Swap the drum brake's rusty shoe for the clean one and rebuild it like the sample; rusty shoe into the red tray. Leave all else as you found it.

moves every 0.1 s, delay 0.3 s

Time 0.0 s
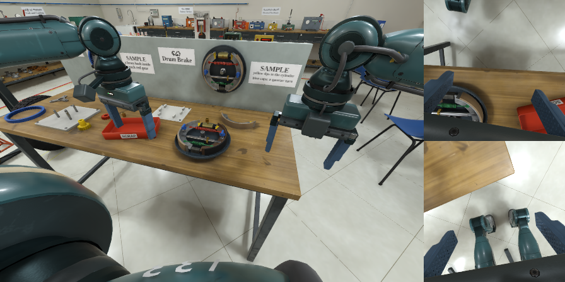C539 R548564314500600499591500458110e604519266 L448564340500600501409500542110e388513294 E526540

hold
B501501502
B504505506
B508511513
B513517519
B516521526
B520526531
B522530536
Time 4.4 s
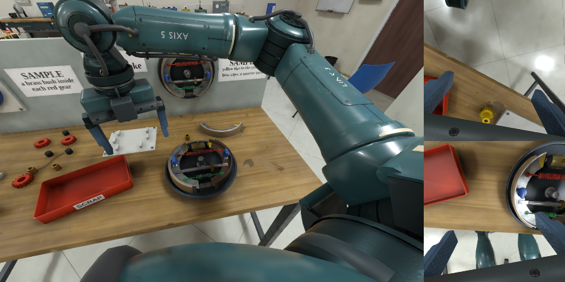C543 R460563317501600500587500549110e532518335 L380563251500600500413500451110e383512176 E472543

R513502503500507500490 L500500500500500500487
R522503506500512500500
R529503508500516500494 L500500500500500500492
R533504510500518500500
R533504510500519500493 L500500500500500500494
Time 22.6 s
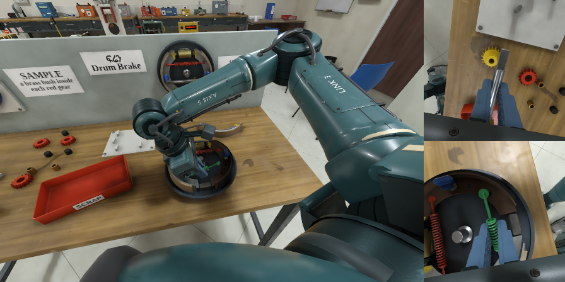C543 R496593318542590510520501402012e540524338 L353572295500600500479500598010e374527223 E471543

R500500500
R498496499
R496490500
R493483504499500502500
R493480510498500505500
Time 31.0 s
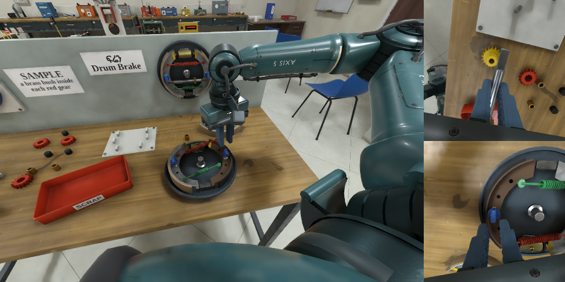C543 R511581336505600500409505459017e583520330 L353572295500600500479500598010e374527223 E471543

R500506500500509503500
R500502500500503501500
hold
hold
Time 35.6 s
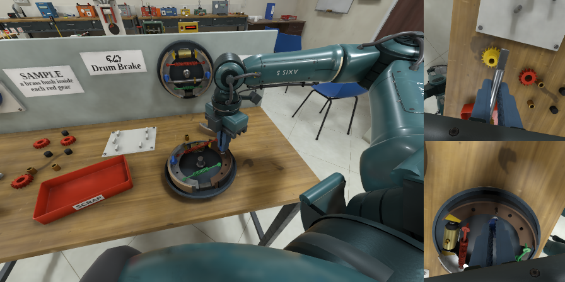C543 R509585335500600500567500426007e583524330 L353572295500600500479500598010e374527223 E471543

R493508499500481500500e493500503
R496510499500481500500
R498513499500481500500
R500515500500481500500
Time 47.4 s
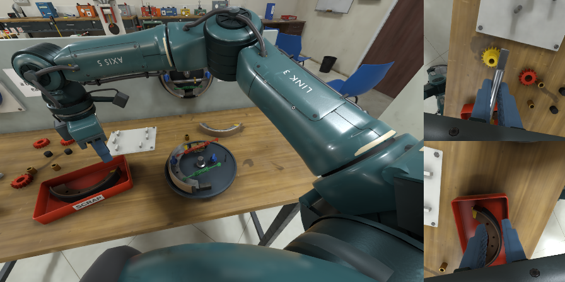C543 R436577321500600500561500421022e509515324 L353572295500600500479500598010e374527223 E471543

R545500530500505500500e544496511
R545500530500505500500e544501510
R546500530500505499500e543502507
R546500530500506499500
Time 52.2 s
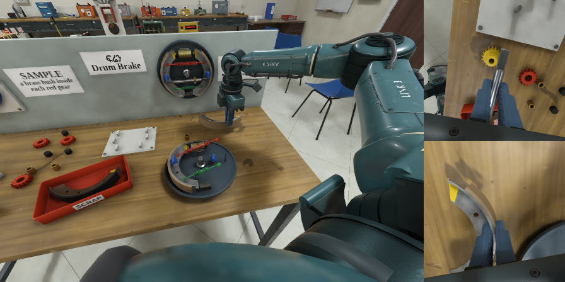C543 R517591375500600500536499407006e578524333 L353572295500600500479500598010e374527223 E471543

R500481499500481500500
R500482498500481500500
R501484497500482501500
R502487494500482500500
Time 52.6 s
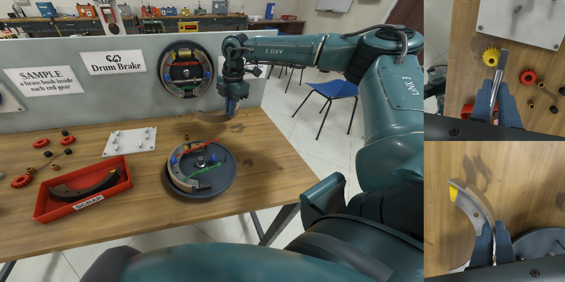C543 R517581375501600500562500421006e578521332 L353572295500600500479500598010e374527223 E471543

R502489491500482500500
R502492489500481500500e508496495
R503494487500481500500
R504497485500482500500
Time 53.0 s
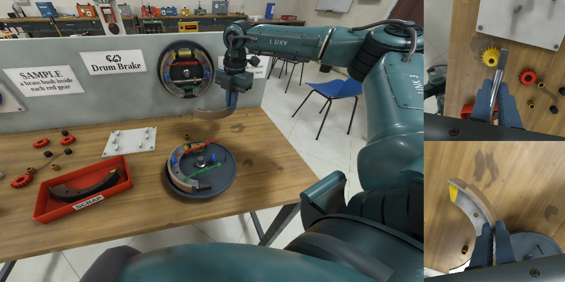C543 R517575374500600500578500438006e579520331 L353572295500600500479500598010e374527223 E471543

R504498483500482500500
R505499482500482500500
R505499481500481500500
R505500481500481500500
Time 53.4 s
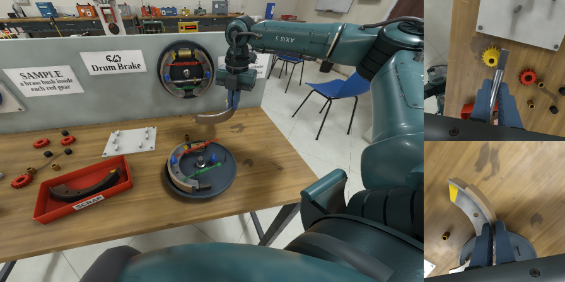C543 R519573367501600500593499464006e584520329 L353572295500600500479500598010e374527223 E471543

R504500481500481500500
R505500481500482500500
R505500481499482500500
R505500481499482500500
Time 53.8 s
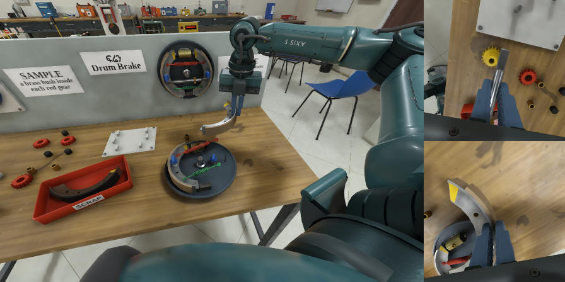C543 R521573360501600501600499491006e589522327 L353572295500600500479500598010e374527223 E471543

R504500481499482500500e509501494
R504501482500482500500e509502494
R504504482500482500500e509503494
R502512484500485500500e507505496
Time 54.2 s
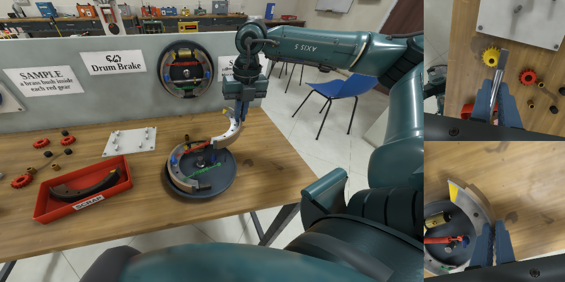C543 R523573353501600500599499515006e592523325 L353572295500600500479500598010e374527223 E471543

R499521488499489500500e504506499
R497528493499494500500e500507502
R495529497e499507503
R495523499e498504503
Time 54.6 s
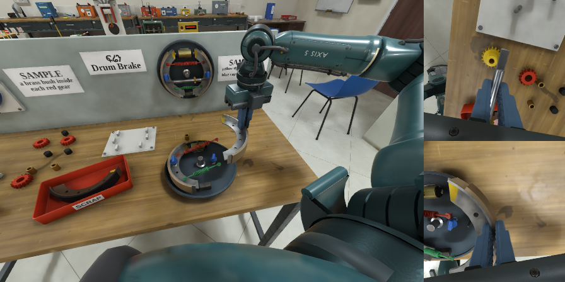C543 R524575345501600501592499539006e595524323 L353572295500600500479500598010e374527223 E471543

R497516500
R499508500
hold
hold
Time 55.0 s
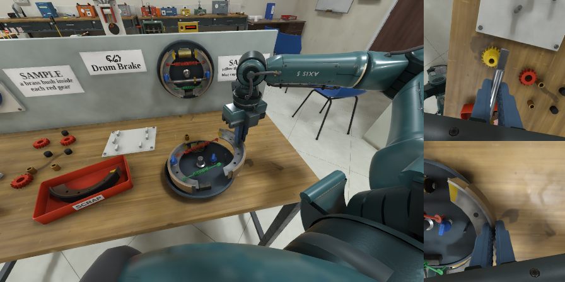C543 R522588343501600500590499544006e594527324 L353572295500600500479500598010e374527223 E471543

hold
R496498499
R491499497499500501500
R486499496
R484499495499499500500
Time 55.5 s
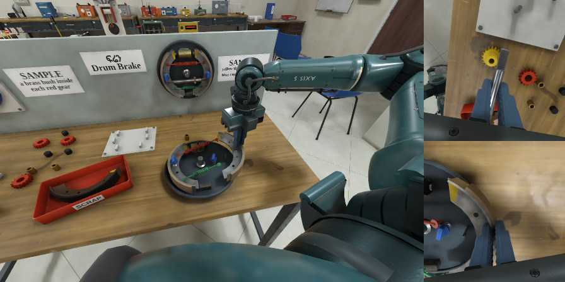C543 R522589343501600500590499544006e594527325 L353572295500600500479500598010e374527223 E471543

R485499495499499500500
R489499496
R494499498
hold
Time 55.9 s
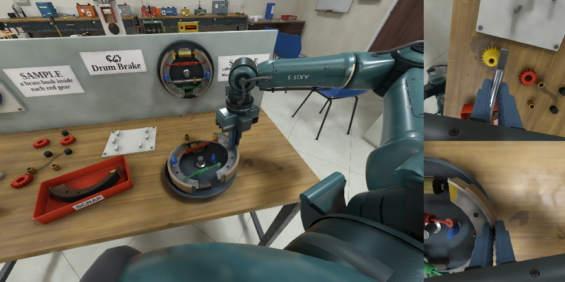C543 R516589342500600499590500544006e589526328 L353572295500600500479500598010e374527223 E471543

hold
hold
R500500501
R500501501
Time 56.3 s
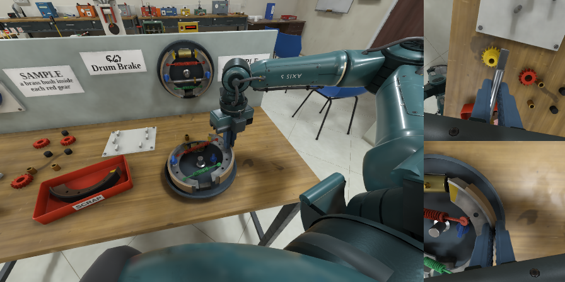C543 R514589341500600499590500545006e588525328 L353572295500600500479500598010e374527223 E471543

R500503500
R500504500
R500503500
R500502500
hold
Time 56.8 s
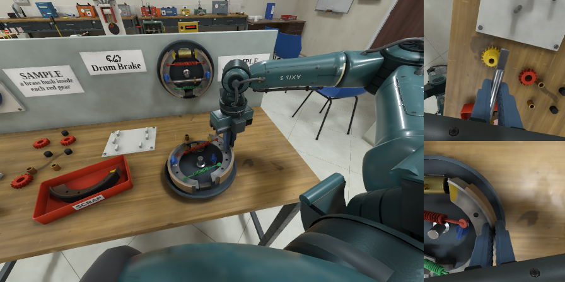C543 R514590341500600499590500545006e588526328 L353572295500600500479500598010e374527223 E471543

hold
hold
R500504499
R500508500
R500509500
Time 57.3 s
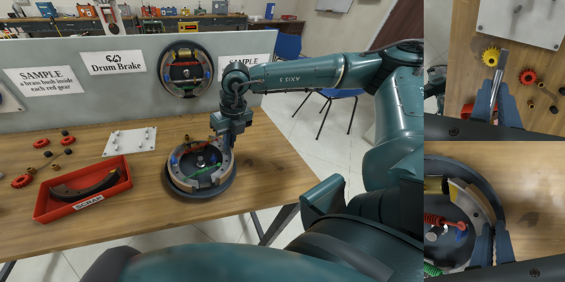C543 R514591341500600499590500545006e587526329 L353572295500600500479500598010e374527223 E471543

R500508500
R500506500
R500504500
hold
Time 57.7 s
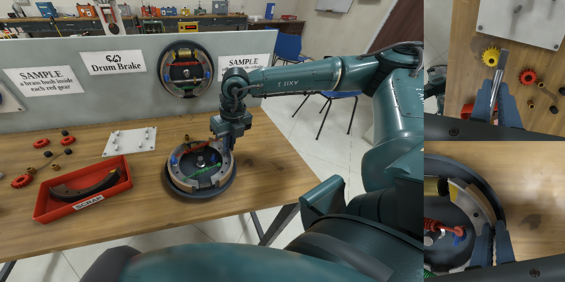C543 R514594341500600499590500545006e587527329 L353572295500600500479500598010e374527223 E471543

hold
R500500500
hold
R500501500500500500511
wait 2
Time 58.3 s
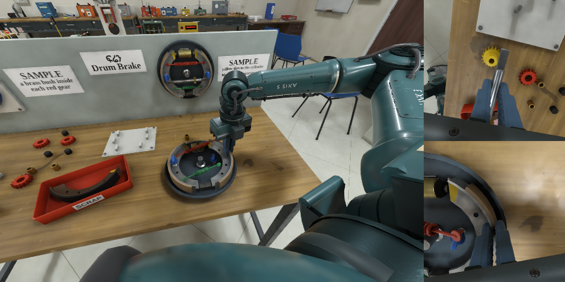C543 R514596341500600498590501545006e587528329 L353572295500600500479500598010e374527223 E471543

hold
R500499500
R500494500
R500488499500501500500
R496485497500505500500
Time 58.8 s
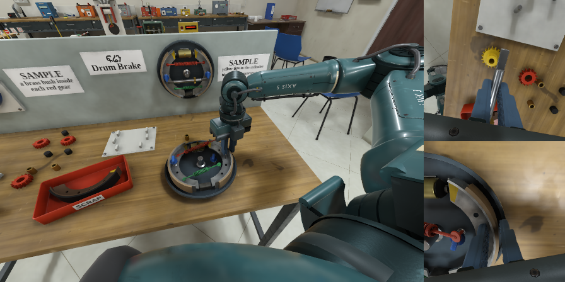C543 R514596341500600498589501545017e587528329 L353572295500600500479500598010e374527223 E471543

R492485494500511500500
R488489492501515500500e489491504
R486494491500518500500e486491505
R485498491500519500500e487491505
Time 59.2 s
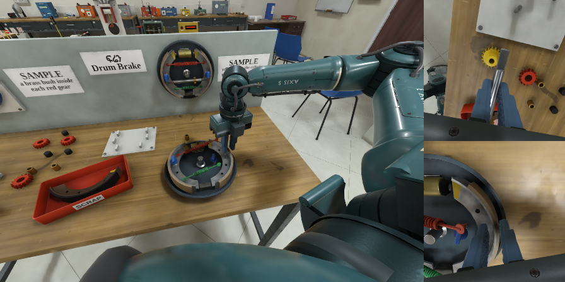C543 R513592341500600499592501540017e586526329 L353572295500600500479500598010e374527223 E471543

R485498491500519500500e487493505
R486498490500518500500e486495505
R487498491500518500500
R490502494500516500500
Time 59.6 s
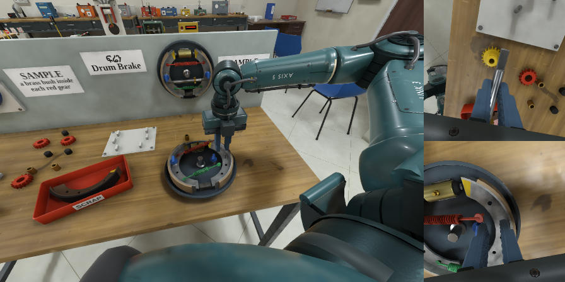C543 R507589337500600499599500515017e581522331 L353572295500600500479500598010e374527223 E471543

R494505497500514500500
R497505499500509500500
hold
hold
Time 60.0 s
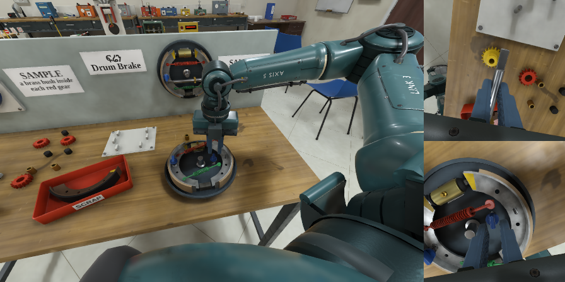C543 R503589334500600500600500491017e576521333 L353572295500600500479500598010e374527223 E471543

hold
R501505500500498500500
R501510500500496500500
R501513500500495500500
R500512500500496500500
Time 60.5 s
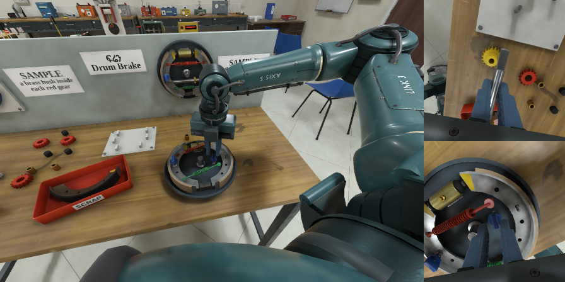C543 R502590334500600500599500486017e576522333 L353572295500600500479500598010e374527223 E471543

R500508500500497500500
hold
hold
hold
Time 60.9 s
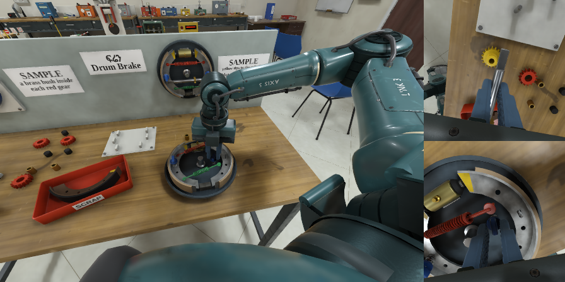C543 R502595333501600499600499492017e575524334 L353572295500600500479500598010e374527223 E471543

R500500500500500500483
hold
hold
hold
hold
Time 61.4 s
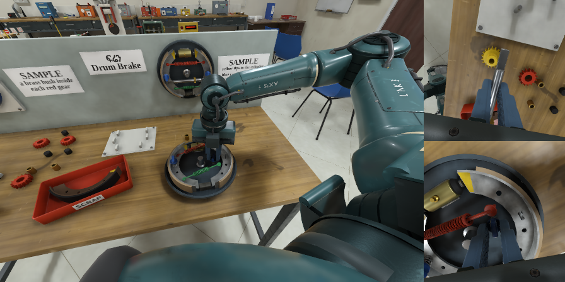C543 R502595334500600500600500493008e575524334 L353572295500600500479500598010e374527223 E471543

hold
R500498500500501500500
R500494500500503500500
R500491500500507500500
R500490500500513500500
R500490500500517500500
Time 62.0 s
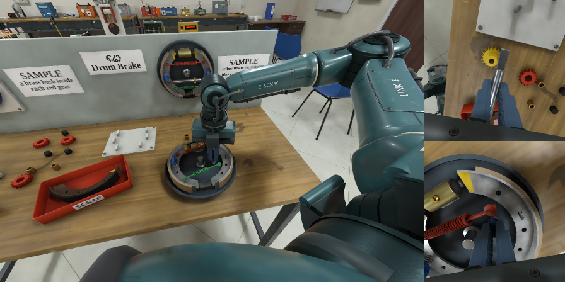C543 R502594334500600500600499491007e576524334 L353572295500600500479500598010e374527223 E471543

R500490500500518500500
R500490500500518500500e502492498
R500490500500518500500
R500491500500518500500
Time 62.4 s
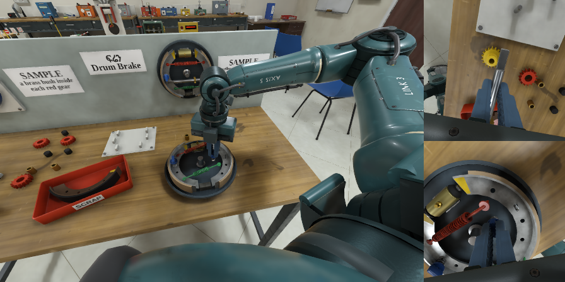C543 R502590334501600500595499469007e576522333 L353572295500600500479500598010e374527223 E471543

R501491500500518500500
R502492500500518500500
R503494500500518500500
R504495501500518501500
